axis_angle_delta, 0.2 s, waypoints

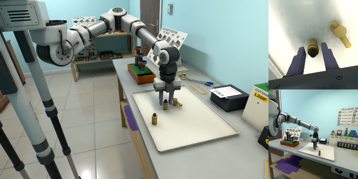R 661 -152 845, 0 0 -100, 97 -25 0, 33. Base. Camera 315 -689 1262, 29 83 -48, 93 -35 -4

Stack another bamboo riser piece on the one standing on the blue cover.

position: 0.0 0.0 -0.3; rotation: -0.40 -0.91 -0.09 0.1
base: 0.0 0.0 0.0
